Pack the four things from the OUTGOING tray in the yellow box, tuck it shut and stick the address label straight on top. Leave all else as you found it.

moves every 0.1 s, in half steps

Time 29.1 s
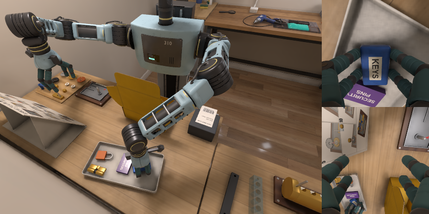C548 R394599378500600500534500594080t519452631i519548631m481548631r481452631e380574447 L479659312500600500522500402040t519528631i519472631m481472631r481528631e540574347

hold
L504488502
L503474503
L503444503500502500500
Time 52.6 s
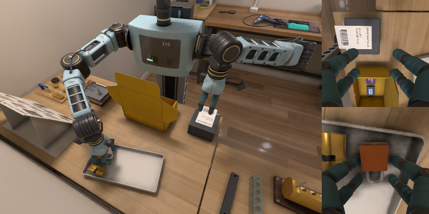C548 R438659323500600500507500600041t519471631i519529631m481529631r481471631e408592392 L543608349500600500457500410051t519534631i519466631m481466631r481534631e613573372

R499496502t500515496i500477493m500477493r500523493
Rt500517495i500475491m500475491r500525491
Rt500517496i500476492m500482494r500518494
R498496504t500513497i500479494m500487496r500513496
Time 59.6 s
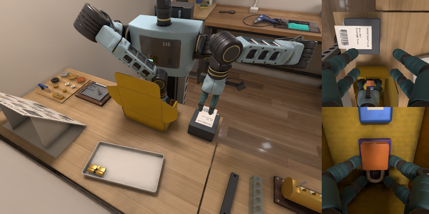C548 R497655378500600500544500590041t519471630i519528631m481522630r481478630e442549390 L543608349500600500457500410051t519534631i519466631m481466631r481534631e613571373

Rt500496500m500510501r500490501
Ri500503500
Ri500501500
R499496502
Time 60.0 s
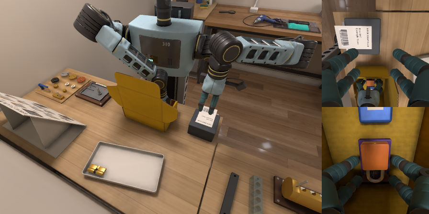C548 R497655378500600500544500590047t519468630i519531631m481530631r481470631e442549391 L543608349500600500457500410051t519534631i519466631m481466631r481534631e613571373

R498482504r500499500
R498464504m500501500
R498432504
R498404504
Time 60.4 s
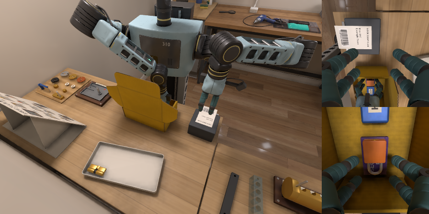C548 R497650378500600500544500590047t519468630i519531631m481531631r481469631e439546392 L543608349500600500457500410051t519534631i519466631m481466631r481534631e613571373

R495384507
R491376511
R485376520
R478376526
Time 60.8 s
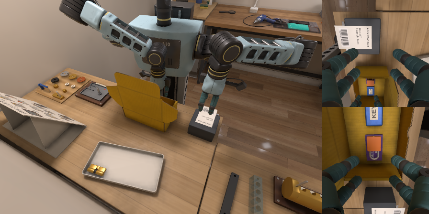C548 R496626380500600500544500590047t519468630i519531631m481531631r481469631e431539400 L543608349500600500457500410051t519534631i519466631m481466631r481534631e613572373

R472378531
R465380533
R459382530
R455382524502498501500
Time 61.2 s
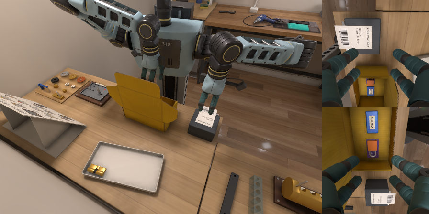C548 R489604385500600499544500590047t519468630i519531631m481531631r481469631e420533411 L543608349500600500457500410051t519534631i519466631m481466631r481534631e613572373

R449386513
R443390496500496500500
R438400472500496500500e470500531
R437414450501494503500
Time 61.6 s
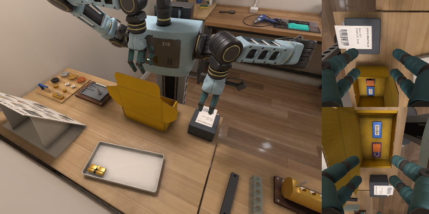C548 R480585383501600499542500591047t519468630i519531631m481531631r481469631e412533419 L543608349500600500457500410051t519534631i519466631m481466631r481534631e613572373

R436436425501494503500
R437458408
R435484397499496502500
R435506397499494502500
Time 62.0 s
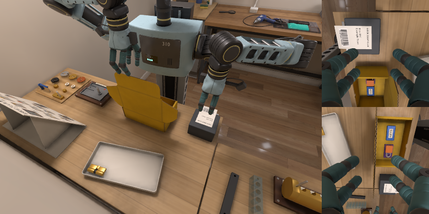C548 R469578367501600500538499592047t519468630i519531631m481531631r481469631e410535416 L543608349500600500457500410051t519534631i519466631m481466631r481534631e613572373

R435532401499494502500
R435552407497494501500
R433568416497494501500e489536469
R435578423
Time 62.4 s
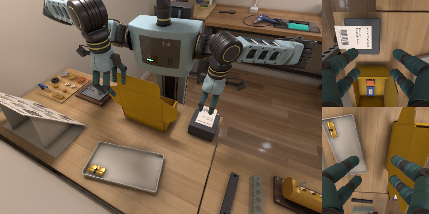C548 R457587350501600501535499594047t519468630i519531631m481531631r481469631e409542409 L543608349500600500457500410051t519534631i519466631m481466631r481534631e613572373

R435584427497496501500
R438586426497494501500
R437586424497494501500
R437584422497494501500
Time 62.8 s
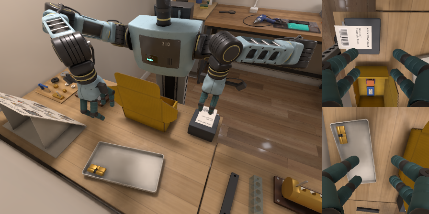C548 R446602336501600500532499595047t519468630i519531631m481531631r481469631e408550404 L543608349500600500457500410051t519534631i519466631m481466631r481534631e613572373

R436580419497496501500
R437578417497494501500
R440578416
R442580417497494501500
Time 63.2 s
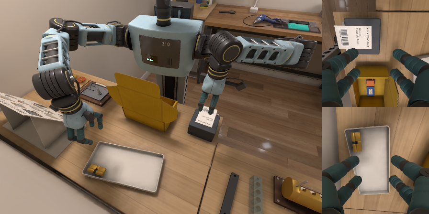C548 R436616321501600501529499596047t519468630i519531631m481531631r481469631e411559395 L543608349500600500457500410051t519534631i519466631m481466631r481534631e613572373

R446582423
R453582432
R464570450
R476554468497500503500
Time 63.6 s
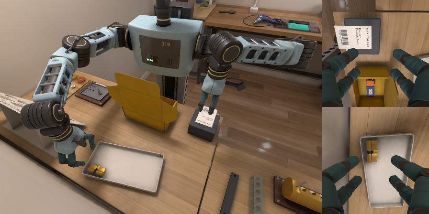C548 R428629310502600501527499596047t519468630i519531631m481531631r481469631e420571387 L543608349500600500457500410051t519534631i519466631m481466631r481534631e613572373

R487530486
hold
hold
hold
R504518506500498500500
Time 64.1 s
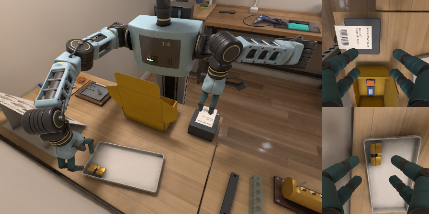C548 R427632308500600500527500596047t519468630i519531631m481531631r481469631e423574385 L543608349500600500457500410051t519534631i519466631m481466631r481534631e613572373

R509538510502498501500
R515572515504498500500
R518594519506498500500
R519598517504496500500
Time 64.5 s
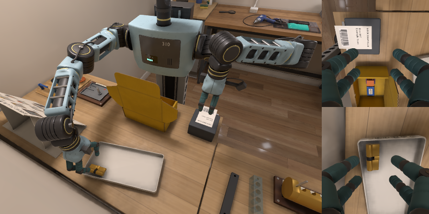C548 R429643310500600502526498597047t519468630i519531631m481531631r481469631e422579385 L543608349500600500457500410051t519534631i519466631m481466631r481534631e613572373

R513584514
R507556509501498498500
R501532507
R502514512500500500500
